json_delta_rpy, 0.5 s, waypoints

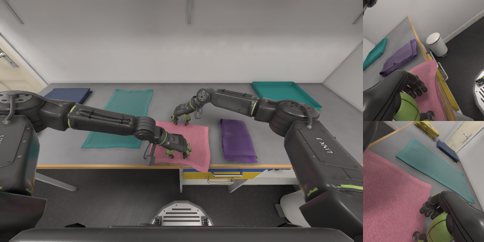R 535 2 838, 0 1 -100, 21 98 1, 39, tips 15 20 124, 21 74 126, 4 74 126, -13 75 122, -28 76 109. L 342 14 839, 0 -1 -100, -8 100 -1, 40, tips 15 -19 124, 21 -74 125, 4 -74 126, -12 -74 122, -27 -77 109. Base. Head 0 49. Camera 102 0 1351, 66 0 -75, 0 -100 0

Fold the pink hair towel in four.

{"right": {"position": {"x": 0.0, "y": 2.0, "z": -20.0}, "rotation": {"roll": 0.0, "pitch": 0.2, "yaw": 1.7}, "thumb": {"thumb_x": 0.1, "thumb_y": -0.1, "thumb_z": 0.0}, "index": {"index_x": 0.0, "index_y": 0.1, "index_z": 0.0}, "middle": {"middle_x": 0.0, "middle_y": 0.1, "middle_z": 0.0}, "ring": {"ring_x": 0.0, "ring_y": 0.1, "ring_z": 0.0}, "little": {"little_x": 0.1, "little_y": 0.2, "little_z": 0.0}}, "left": {"position": {"x": 0.0, "y": 0.0, "z": -20.0}, "rotation": {"roll": 0.1, "pitch": 0.1, "yaw": 0.3}, "thumb": {"thumb_x": 0.1, "thumb_y": 0.2, "thumb_z": 0.0}, "index": {"index_x": 0.0, "index_y": -0.1, "index_z": 0.0}, "middle": {"middle_x": 0.0, "middle_y": -0.1, "middle_z": 0.0}, "ring": {"ring_x": 0.0, "ring_y": -0.1, "ring_z": 0.0}, "little": {"little_x": 0.1, "little_y": -0.2, "little_z": 0.0}}, "base": {"forward": 1.0, "left": 0.0, "turn_left": 0.0}, "head": {"pan": 0.1, "tilt": 0.0}}
